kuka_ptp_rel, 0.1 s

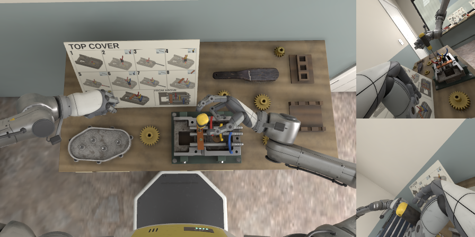R joints 21 67 -64 129 21 17 116, 413 -80 265, -37 93 0, 93 37 -2, 58, tips 13 14 134, 26 88 135, 7 88 135, -11 43 71. L joints 61 88 -85 135 116 -13 -42, 460 209 195, 7 -33 -94, -31 89 -33, 0, tips 22 -48 87, 19 -51 134, 6 -47 80, -11 -43 72. Torso joints 817. Base. Camera 273 -6 1051, 18 1 -98, -1 -100 -1

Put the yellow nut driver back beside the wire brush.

R: PTP_REL {A1 7.44, A2 -1.53, A3 -6.59, A4 -5.94, A5 -4.51, A6 8.44, A7 5.18}
R: GRIP(58.0)
L: PTP_REL {A1 -0.13, A2 -0.12, A3 -0.06, A4 -0.09, A5 -0.06, A6 0.09, A7 -0.11}
SET_torso({t1 1.3})
